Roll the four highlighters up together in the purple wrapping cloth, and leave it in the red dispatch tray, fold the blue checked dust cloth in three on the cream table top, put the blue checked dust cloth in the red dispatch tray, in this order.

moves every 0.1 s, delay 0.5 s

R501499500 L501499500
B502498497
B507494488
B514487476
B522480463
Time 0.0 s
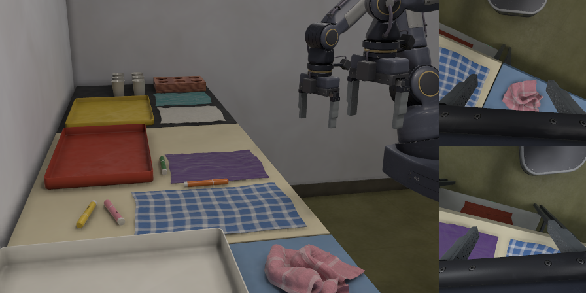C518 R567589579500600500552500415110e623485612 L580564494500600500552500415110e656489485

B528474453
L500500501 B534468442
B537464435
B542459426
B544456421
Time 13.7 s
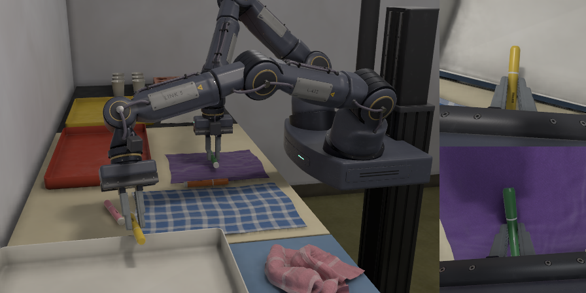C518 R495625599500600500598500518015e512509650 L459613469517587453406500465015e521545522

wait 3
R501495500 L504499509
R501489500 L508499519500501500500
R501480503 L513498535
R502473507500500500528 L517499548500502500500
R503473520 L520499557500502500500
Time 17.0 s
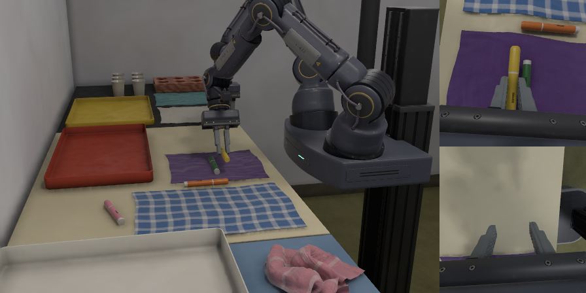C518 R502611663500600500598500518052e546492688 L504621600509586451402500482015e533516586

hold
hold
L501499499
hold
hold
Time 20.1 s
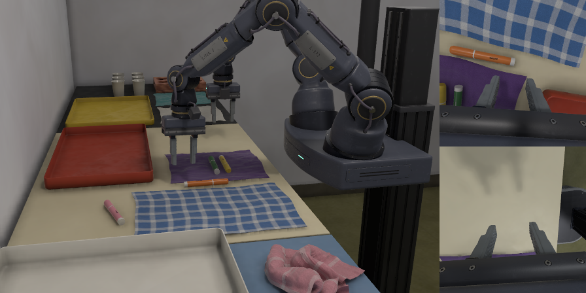C518 R502611662500600500598500518052e546492688 L472614561496600498406496467042e534510538

L466499451515495506500
L467501453515495506500
L469503456514496505500
L477505466511497504500
L485504478507498503500
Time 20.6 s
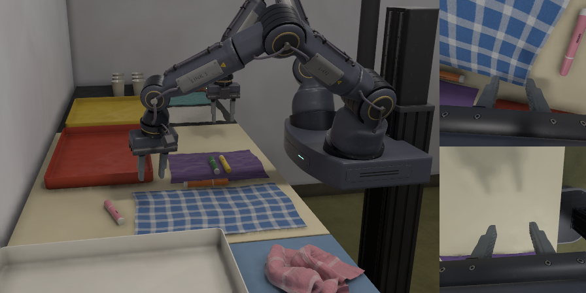C518 R502611662500600500598500518052e546492688 L453614534485596525409497458042e533525516

L493501491
L498499497500499501500
hold
hold
hold
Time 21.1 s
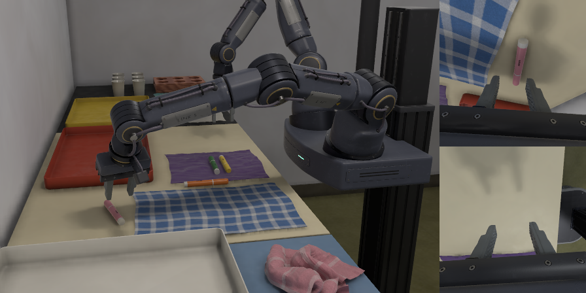C518 R502610662500600500598500518052e546492688 L440616514476587544412500452042e528549509

hold
L501499501
L501499502
hold
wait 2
L498506505
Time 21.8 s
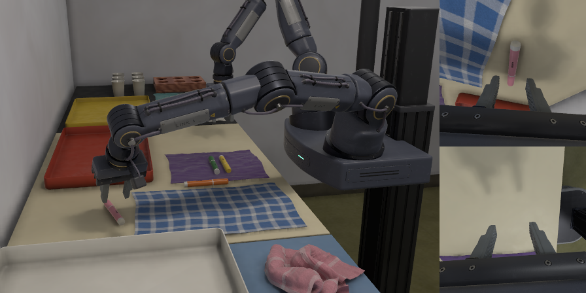C518 R502610662500600500598500518052e546492688 L439616514475586544413500451042e527550510

L495515510
L493523514500501500500
L493524514
L495520512
L497513507
L499506504500500500500
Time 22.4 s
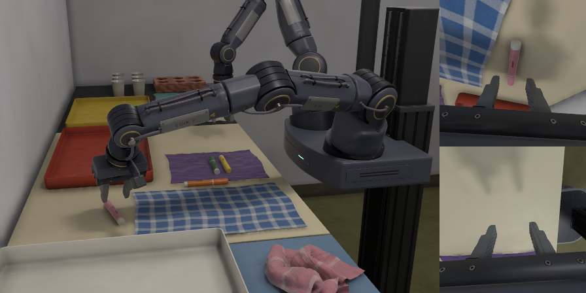C518 R502610662500600500598500518052e546492688 L438618515475586544413500451042e526552511

hold
hold
L502499500500500500460
L501499500500500500460
L501499500500500500460
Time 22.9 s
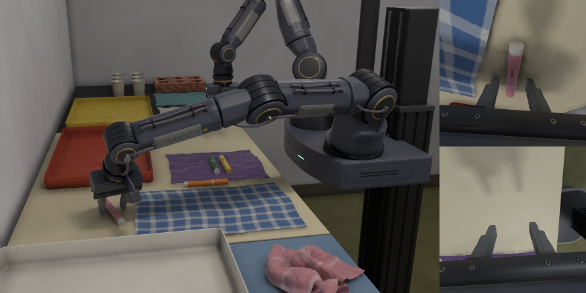C518 R502610662500600500598500518052e546492688 L435628521476586544412500452042e523559515

hold
L502499500500500500465
hold
hold
hold
L501498501
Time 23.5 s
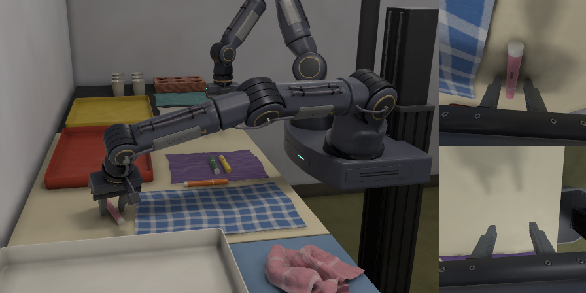C518 R502610662500600500598500518052e546492688 L435628521476587544412500452020e523559515

L501493501
L501485501
L501474500
L501467500
L501470500
L502480501
L502489500
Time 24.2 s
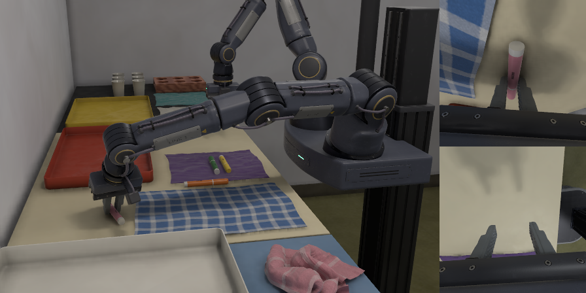C518 R502610662500600500598500518052e546492688 L435626521476587544412500452016e523557515

hold
hold
hold
L506499507
L513499514500501500500
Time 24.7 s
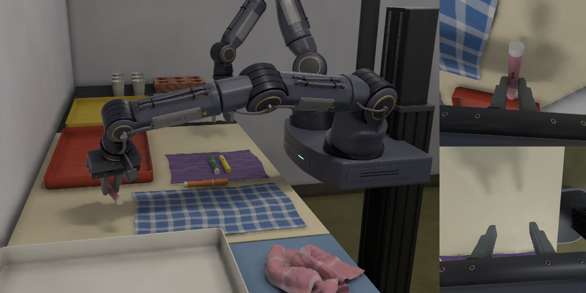C518 R502610662500600500598500518052e546492688 L435614521476587544412500452016e524551515

L524499525500503501500
L532499533500504500500
L539499541500505500500
L542499544500505500500
L544499546501505500500
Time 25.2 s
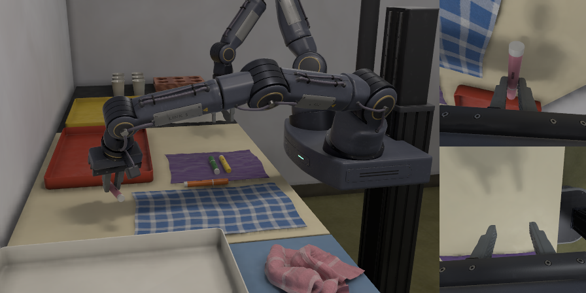C518 R502610662500600500598500518052e546492688 L437613523476587544412500453016e526546513

L545499548501505499500
L544500547500506499500
L543500547500506500500
L544499547500506500500
L544499546500505499500
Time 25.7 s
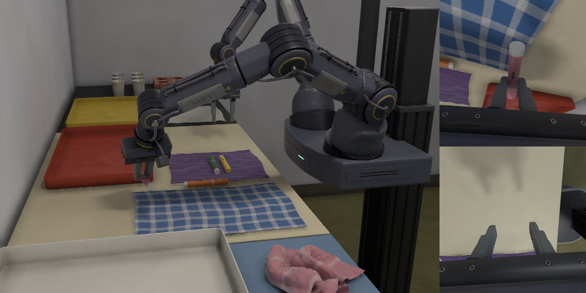C518 R502610662500600500598500518052e546492688 L456613544479586546409499459015e538527509

L544499546500505499500
L543499545500505500500
L542499545500505500500
L544499547501505500500
L542502545501505500500
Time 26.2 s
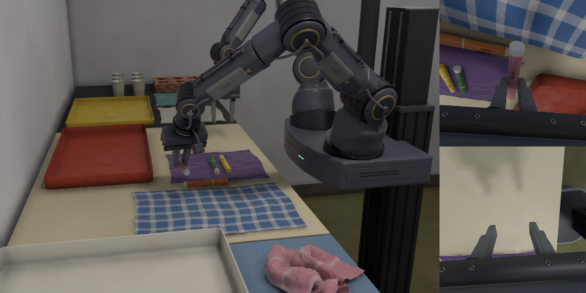C518 R502610662500600500598500518052e546492688 L477613568484587547405500468015e543515513

L541506543500506500500
L535515536500505500500
L528524529500504500500
L517526516
L508524507500501500510
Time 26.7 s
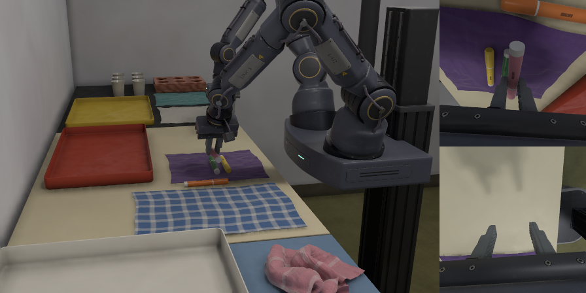C518 R502610662500600500598500518052e546492688 L499614592488586549403500477015e544507523

L503517502
L500509500
L500503499
hold
hold
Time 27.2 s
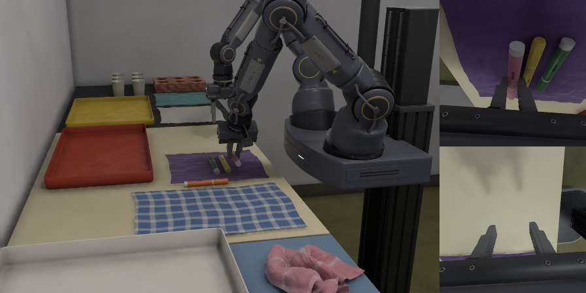C518 R502611662500600500598500518052e546492688 L511625605491587549402500482015e535511534

hold
L501500500
hold
hold
hold
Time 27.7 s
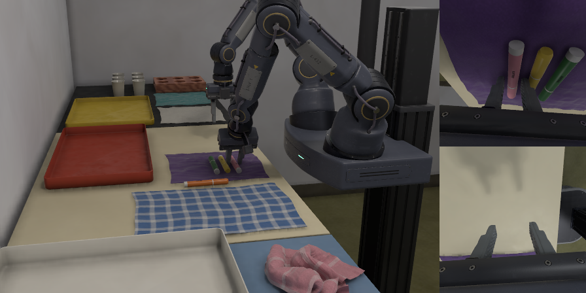C518 R502611662500600500598500518052e546492688 L511627605491587549402500482025e533512535

hold
hold
L501500499
hold
hold
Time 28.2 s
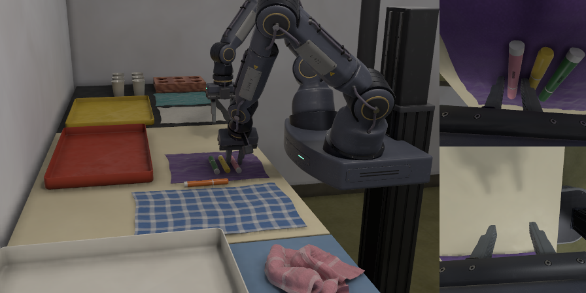C518 R502611662500600500598500518052e546492688 L511628605491587549402500482025e533512535

hold
L501495497
L502490494
L502482490
L502477486500498499500
L499476483499493498500
L496479482497488496500
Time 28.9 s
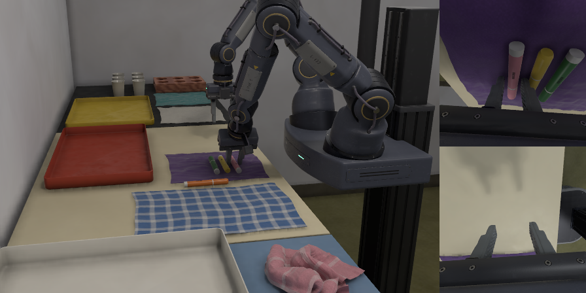C518 R502611662500600500598500518052e546492688 L511628605491587549402500482025e534512534

L492484481496481494500
L489489481495476493500
L487493480494473492500
L486496479494473491500
L487499479494473491500
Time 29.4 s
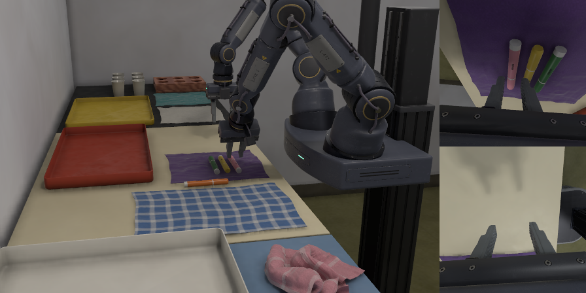C518 R502611662500600500598500518052e546492688 L511618598489587548403501476025e544504529

L487500478494473492500
L487500478494473492500
L487500478494473492500
L487500478493473491500
L488501478494473492500
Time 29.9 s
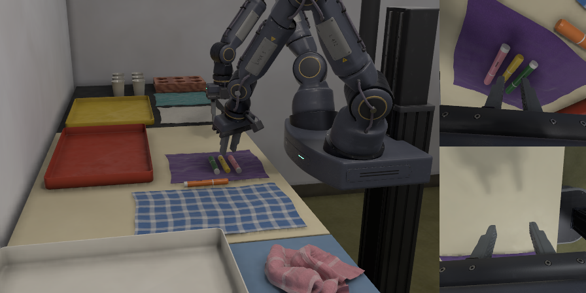C518 R502611662500600500598500518052e546492688 L504614588484593533424510436025e550496540

L488501478494473492500
L489502478494473492500
L490503480494474492500
L490504481494476493500
L493503485496482494500
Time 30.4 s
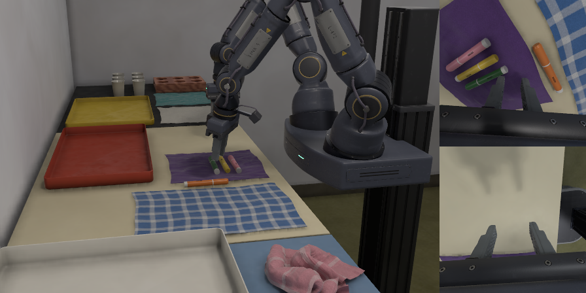C518 R502611662500600500598500518052e546492688 L497614576487598515465510407025e549494552

L496502490497488496500
L499501495499494498500
hold
hold
hold
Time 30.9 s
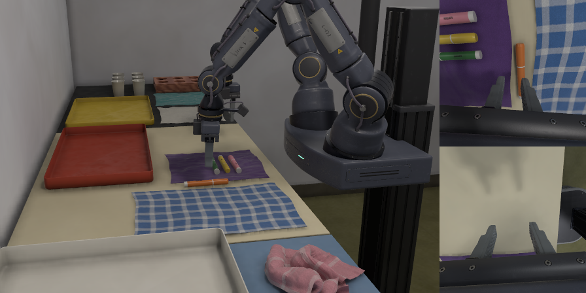C518 R502611662500600500598500518052e546492688 L491616566498600501511502401025e544498561

L501507499
L501516498500500501500
L501523497
L501523498
L501520498
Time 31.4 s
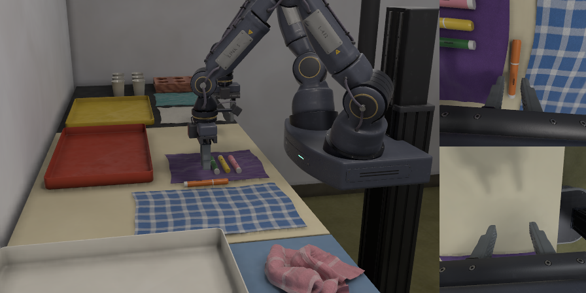C518 R502611662500600500598500518052e546492688 L491616564500600500519500402025e543499562

L501514499
hold
L501501500
hold
L501499500499500500475
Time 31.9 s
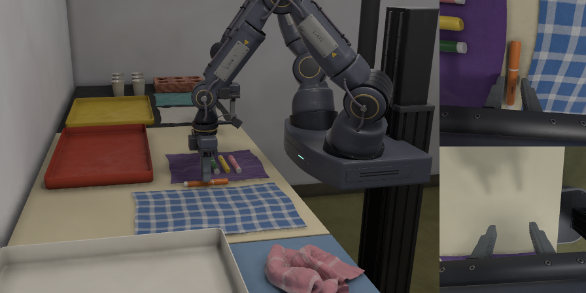C518 R502611662500600500598500518052e546492688 L491626563500600500519500402025e537504562

hold
hold
hold
hold
hold
hold
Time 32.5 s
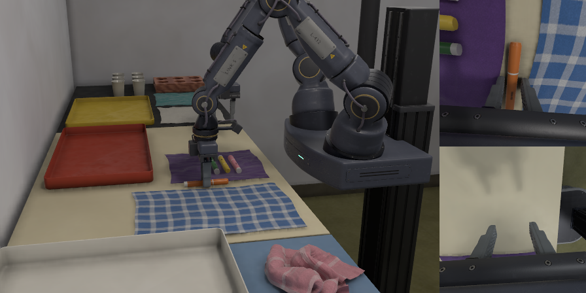C518 R502611662500600500598500518052e546492688 L491628563500600499519499402025e536505563

hold
L501496500
L501490500
L501481499
L501470499
L501468499
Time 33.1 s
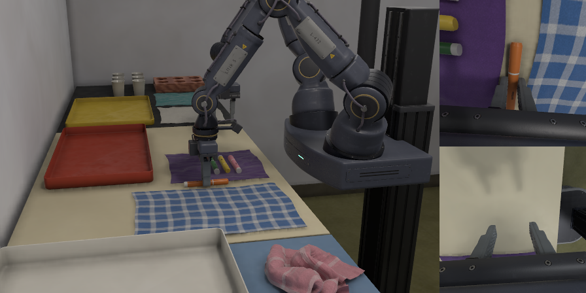C518 R502611662500600500598500518052e546492688 L491628563500600499519499402015e536505563

L501474500
L500486500
L500494500
L501498499
hold
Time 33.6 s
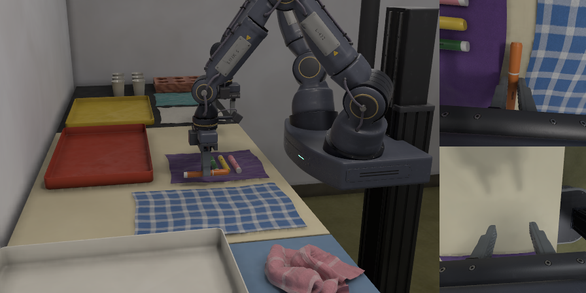C518 R502611662500600500598500518052e546492688 L491617563499600499519500402015e542499562

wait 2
L503500503501504500500
L506500507501509500500
L511501513500516500500
L515501518500522500500
L518500521500526500500
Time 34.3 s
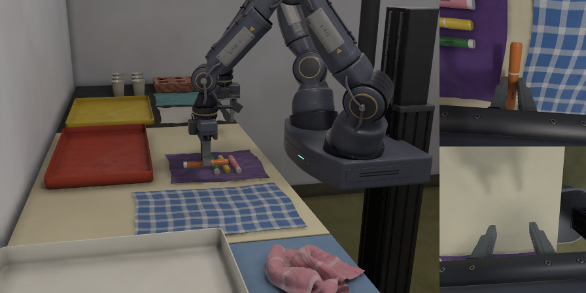C518 R502611662500600500598500518052e546492688 L491614563500600499519499402015e544498561

L519500523500528500500
L519500524500528500500
L519500523501528500500
L519499523501528500500
L519499523500528500500
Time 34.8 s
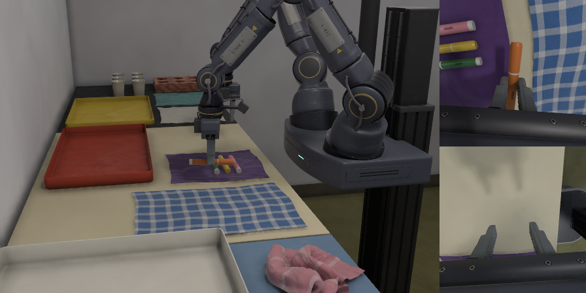C518 R502611662500600500598500518052e546492688 L496614571500600500488500401015e546496561

L519499523500528500500
L519499522500528500500
L519500522500528500500
L519502522500528500500
L518506522501527499500
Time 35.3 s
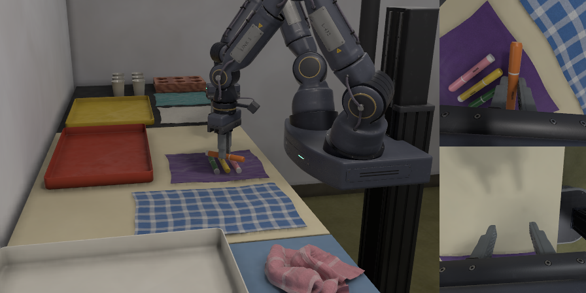C518 R502611662500600500598500518052e546492688 L505614583500600500441500419015e549494562

L517510520501527499500
L514516515500522500500
L511521511500516500500
L506523507501509500500
L503521502501504501510
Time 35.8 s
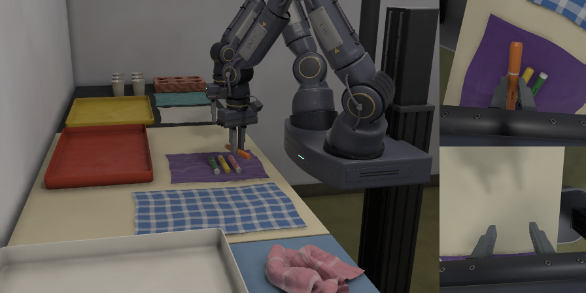C518 R502611662500600500598500518052e546492688 L515615595500600500409500459015e550494564

L501514499500501501509
L501508499
hold
hold
hold
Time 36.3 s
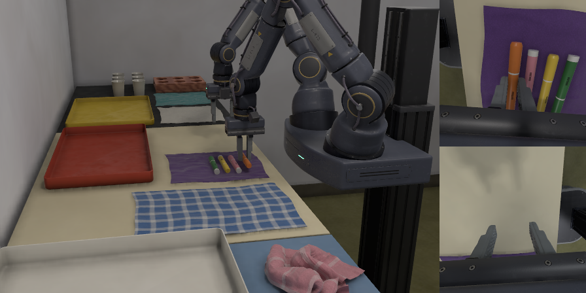C518 R502611662500600500598500518052e546492688 L519626601501600501401501483015e543499570

hold
hold
L501499500500500500476
hold
hold
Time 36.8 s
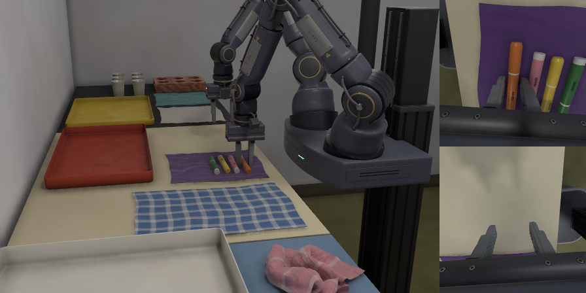C518 R502611662500600500598500518052e546492688 L519628600500600500401500483024e542500572

hold
L501499500
L500498502
L500497505
L500498508
L500500508500500500510
L500501507500500500509
L500501504
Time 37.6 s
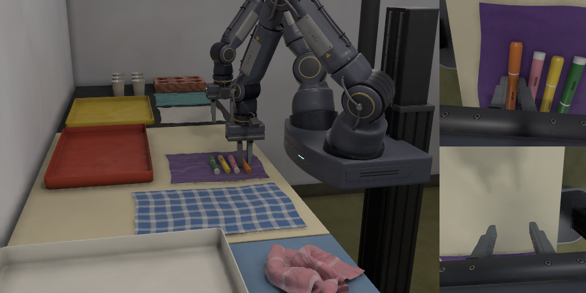C518 R502611662500600500598500518052e546492688 L519628601500600500401501483015e542500572

hold
hold
hold
hold
hold
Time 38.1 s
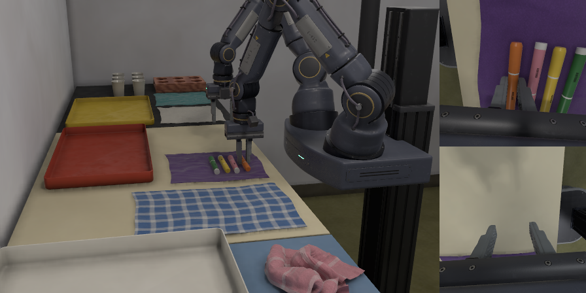C518 R502611662500600500598500518052e546492688 L518628604501600500401501483015e542501574

hold
R505500494500498500500 L501495499
R509502487500495501500 L501488499
R515504476500491501500 L502479497500501500500e513488490
R520506467499488501500 L504474491500503501528e517484484
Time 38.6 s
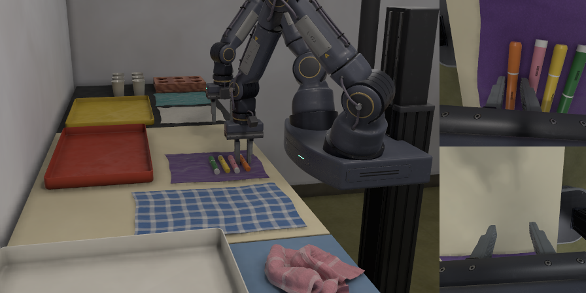C518 R502611662500600500598500518052e546492688 L518628605501600500401501483024e542501574

R524508461499486501500 L510475478500510501500e519482474
R525509460500485501500 L517483466500516501500
R524512462500485501500e477506486 L521496458500520502500
R522514465499486501500 L521506457500521502500
R517512475499490501500 L517510466500517501500
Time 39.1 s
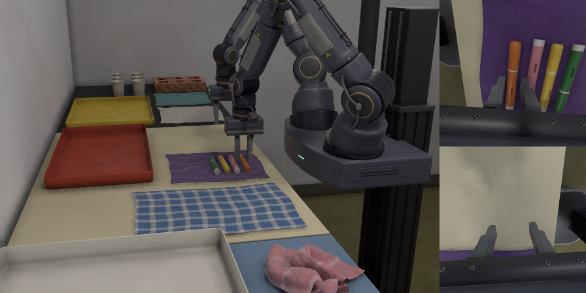C518 R507612656499600500596501527052e544492686 L518622604500600500401500484024e547497570

R511509484499493501500 L511509478500511501500
R506505493 L506505490500506501500
hold
R500499500500500500500
hold
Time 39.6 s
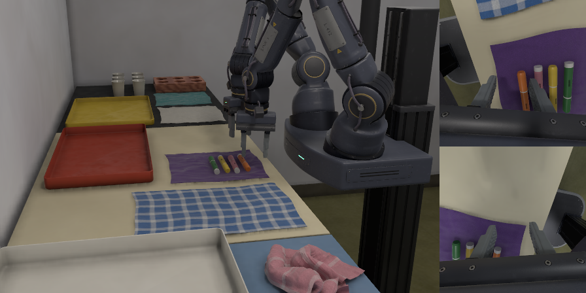C518 R519618637498600499586503551052e533494677 L527618586498600501401498514052e554492555

hold
R503506498 L501506499
R504512496500501500500 L502512499500501500500
R504518495 L502518500
R504521495 L503520500499501500500
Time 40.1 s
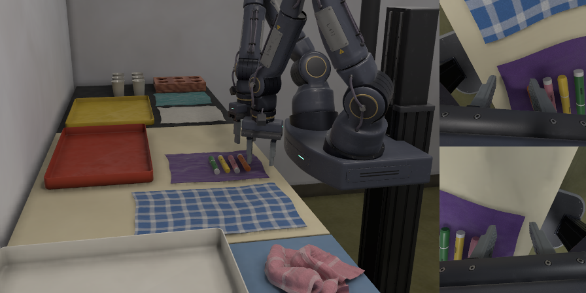C518 R520620634497600498584503554052e531495676 L529620582497600501402497522052e554492554

R503517497 L502516500499501500500
R502509499 L501509500
R501503500 L501504500
R500501499500500500460 L500502500500500500460
R496501496500500500460 L495502501500500500460
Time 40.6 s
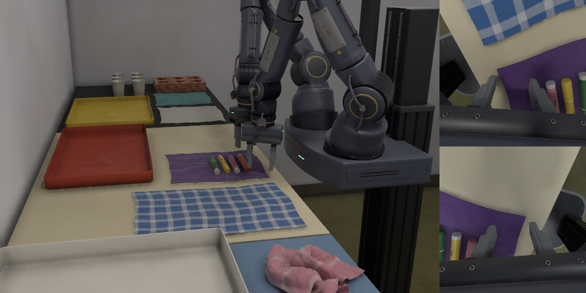C518 R521626632497600498584503554052e524499669 L530626582497600501403497523052e548495560

R491501493500501500460 L490502503501500500460
R486501491 L486502504
R487501492500500501490 L486502503501500501460
R493501496500500501490 L491501502500500501490
R497501498500500501490 L497501501500500501490
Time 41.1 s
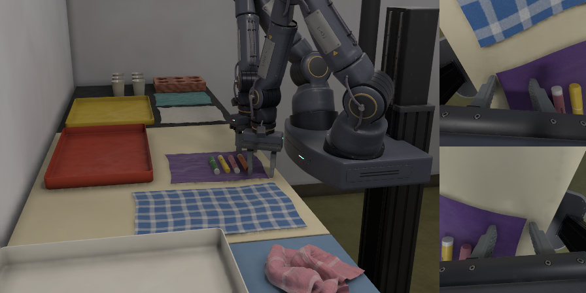C518 R522629632498600499584502554052e521500666 L530629582498600500403498524052e546497562

R499500499500500500490 L500501500501500501494
R499500500500500500490
R500498500500500500490 L501498500
R502495501500500500491 L502496500500500500490
R501490500500500501491 L501491500500500500495
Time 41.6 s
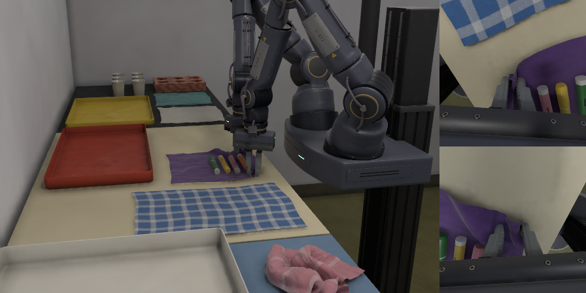C518 R517629629498600499585503553028e520502666 L524629583498600500403498524007e544498560

R501487500500500501482 L501488500
R501491500500500500500 L501490499
R501496500
hold
hold
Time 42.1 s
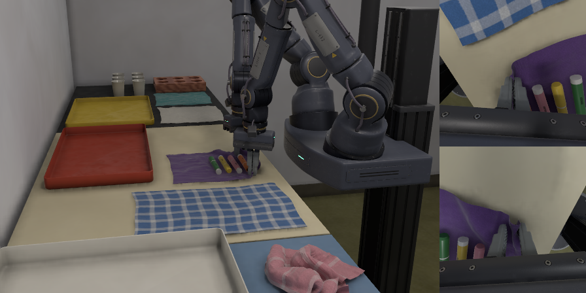C518 R517628629498600499585503553018e522500668 L524628583497600501403497524002e545497559

hold
hold
hold
hold
R498496500501502498500 L498496500500497498500
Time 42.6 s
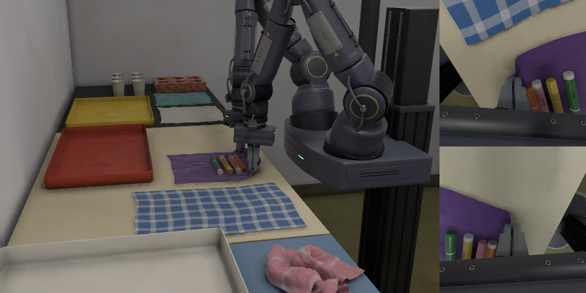C518 R517625629498600499585503553002e523499669 L524625583497600501403497524002e547496557

R495491499501506495500 L495492499500494495500
R490487497502512491500 L489487498500488491500
R485485496504517488500 L485485497500483487500
R481489495505521486500 L480489497499478485500
R479495495506524485500 L478496496498476484500
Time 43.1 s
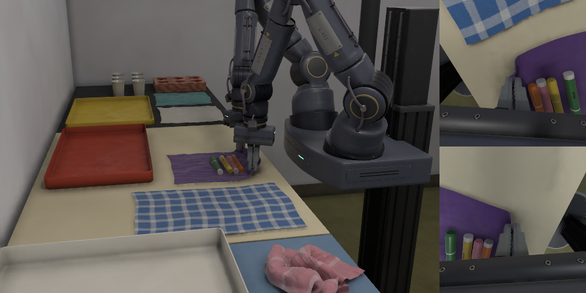C518 R517625629498600499585503553002e523499670 L524625583498600501403498524002e547496556

R478502495508525485500 L478502496497475484500
R478506495509524486500 L478506496496476484500
R478509495510524486500 L478508496494477484500
R480509496511522487518 L479509496494478484518
R485507497509516490500 L484507497495483488500
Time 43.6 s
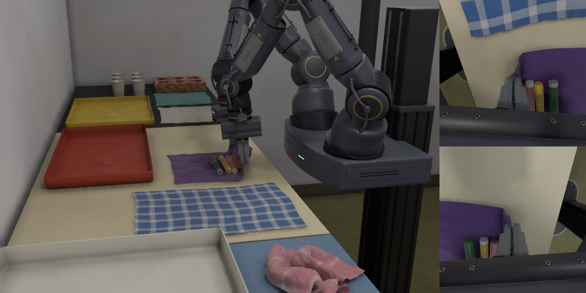C518 R509619627517598503595483527002e519504673 L516619582518598502402518495002e541501549

R490504497506511494500 L490505498496489492500
hold
R500500500501502500500
hold
L500500499500500500500
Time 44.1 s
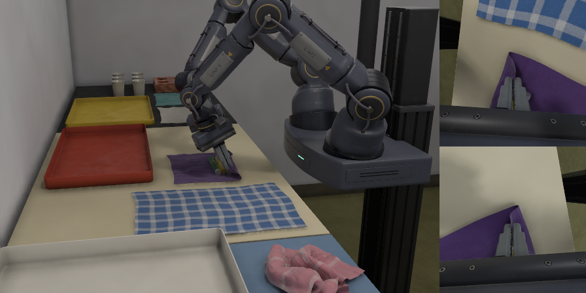C518 R498623625543590507589458483002e506517665 L504623580544590507421542455002e527515551

hold
L501499500
hold
hold
hold
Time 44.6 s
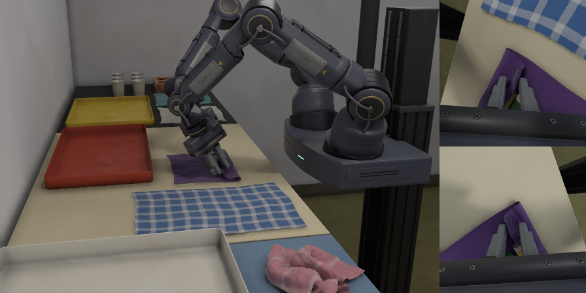C518 R496624624547588507586456474020e505519664 L503624580547588507426544449020e526517552

hold
hold
hold
hold
R499495499500500504500 L500496499499500504500
